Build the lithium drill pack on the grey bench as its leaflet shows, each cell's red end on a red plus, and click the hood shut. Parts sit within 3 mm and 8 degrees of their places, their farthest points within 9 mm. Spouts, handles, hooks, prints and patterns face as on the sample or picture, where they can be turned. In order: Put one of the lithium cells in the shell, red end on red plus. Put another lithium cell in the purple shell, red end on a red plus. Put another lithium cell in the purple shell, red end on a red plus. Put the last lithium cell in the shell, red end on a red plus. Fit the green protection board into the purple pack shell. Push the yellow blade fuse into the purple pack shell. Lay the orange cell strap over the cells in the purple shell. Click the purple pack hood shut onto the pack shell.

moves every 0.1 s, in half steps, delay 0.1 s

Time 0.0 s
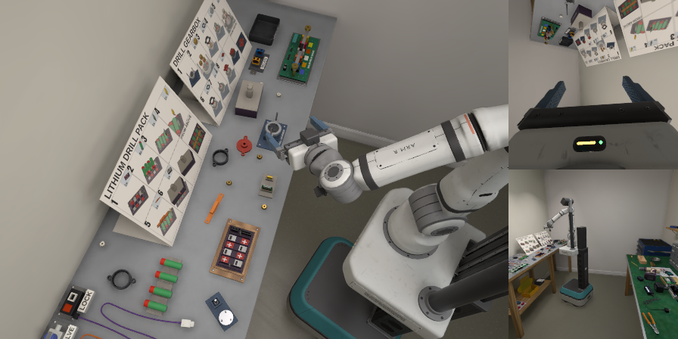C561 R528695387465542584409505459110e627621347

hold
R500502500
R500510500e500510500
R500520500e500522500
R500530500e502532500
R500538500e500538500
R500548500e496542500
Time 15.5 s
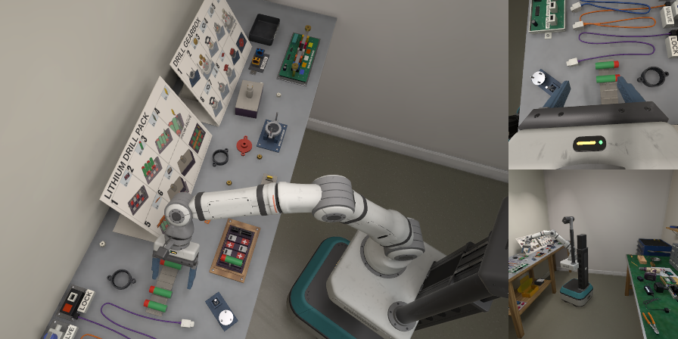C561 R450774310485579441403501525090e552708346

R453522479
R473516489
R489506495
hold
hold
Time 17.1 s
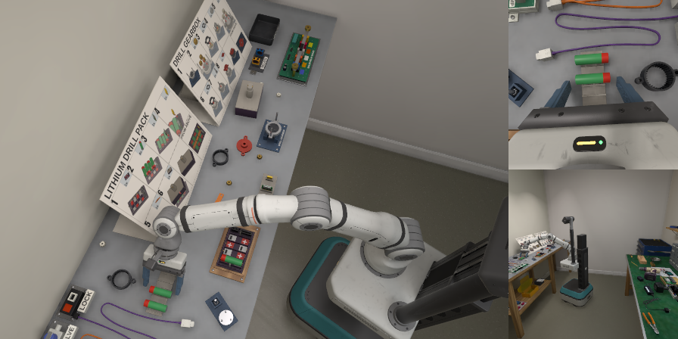C561 R443792310485581443403500525087e541721345

hold
hold
R502498500500500500467
hold
R500500500
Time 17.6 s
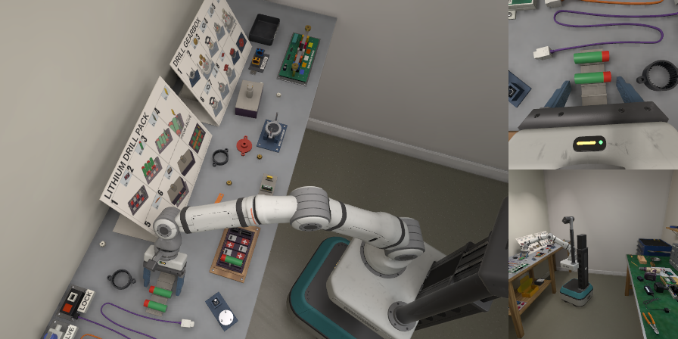C561 R443793310485581443403500525086e541721345

hold
hold
hold
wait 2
R500492500
R502484500500502498500
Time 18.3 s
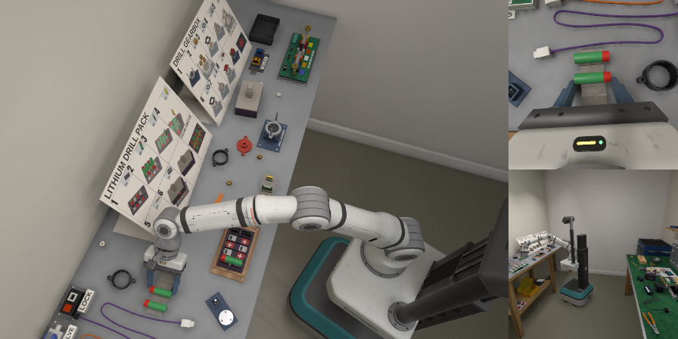C561 R443794310485581443403500525066e541721345

R506468503500506496500
R511454505499512492500
R521442512496524482500
R532442515493538475500
R538448518490548467500
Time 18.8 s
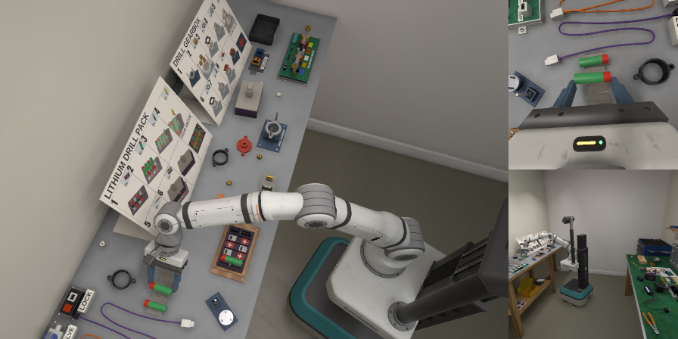C561 R445784311485581443406507534066e544717345

R542456519488554461500
R540468520487558459500
R540474520489560459500
R540478520489558459500
R538484520487558457500
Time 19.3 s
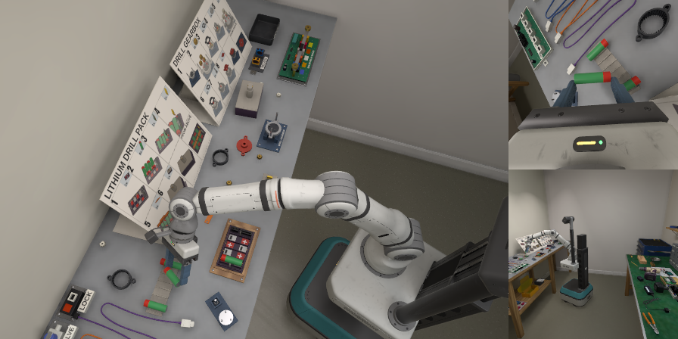C561 R456774316484580443442539571066e555705348

R538488518487558457500
R538490516487558459500
R538490518489558459500
R536492520489560457500
R536496518487558457500
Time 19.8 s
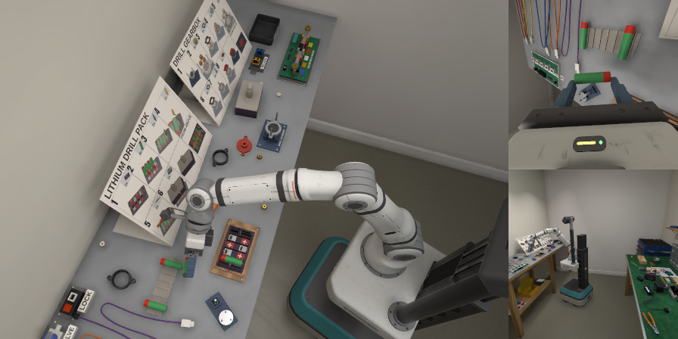C561 R466771321484580442504559581066e564698350

R538498518487558459500
R538500518487558459500
R538502518487558457500
R536504518487558457500
R538506518487558457500
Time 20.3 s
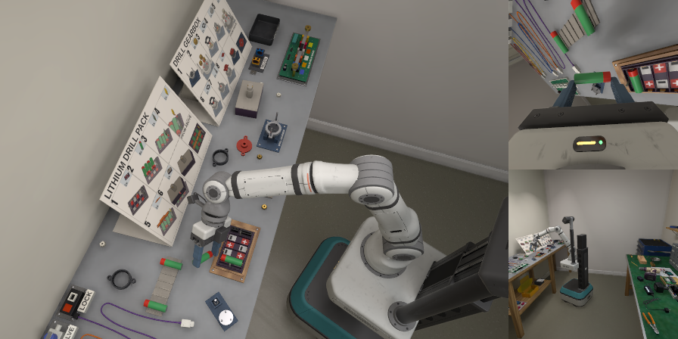C561 R476771326483579442565554554066e572693351

R540508520487558459500
R540510520487558459500
R540516520487556457500
R540520520487554459500
R538520518490548465500
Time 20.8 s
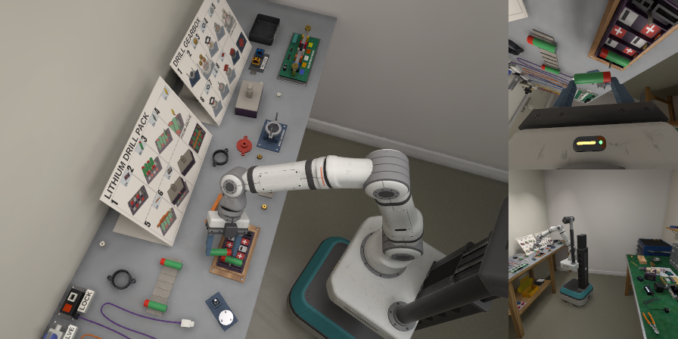C561 R486773331483579441597525505066e580689353

R534518516493540471500
R523516512494528479500
R513512507497516488500
R506504503500506496500
hold
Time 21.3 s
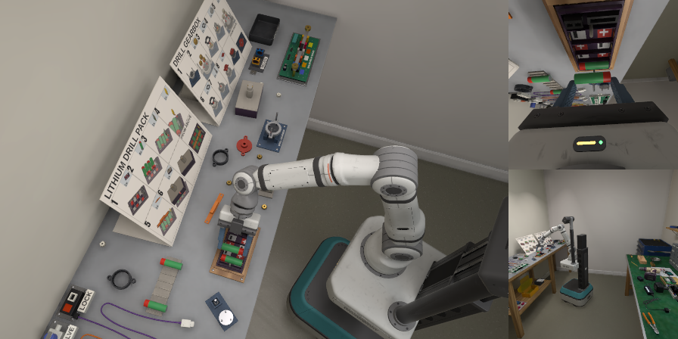C561 R494778335482579441596501472066e584687354

R500500500
hold
R500502498
R502510500
R502522500498500500500
R500530498
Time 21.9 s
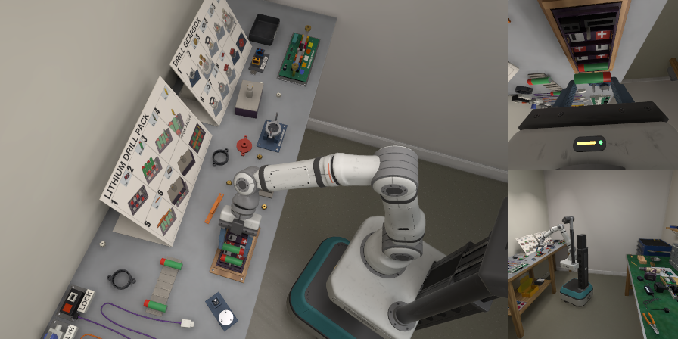C561 R494779335482579441596501472066e584687354

R500532498
R502528500
R502522500
R500518500
R500518500
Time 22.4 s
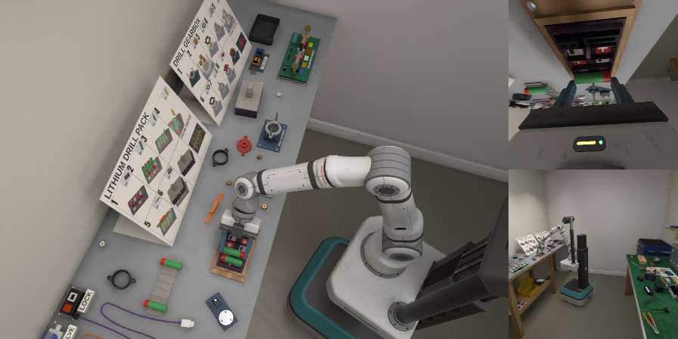C561 R494786335482578441596501472066e580689355

R500518500
R500520498
R500524498
R500524496
hold
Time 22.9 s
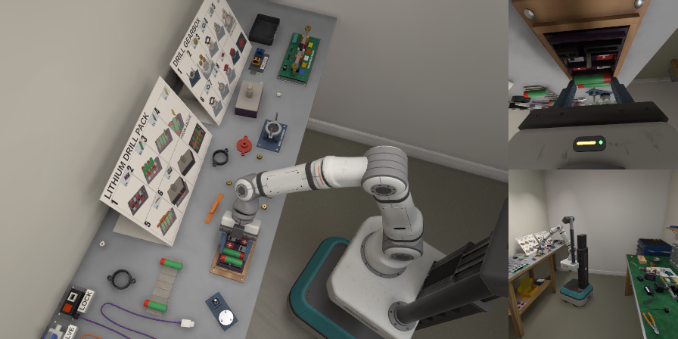C561 R494789335481578440596501472066e578690355

R500524496
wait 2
R500514498
R500504498504500498515
R500502500
hold
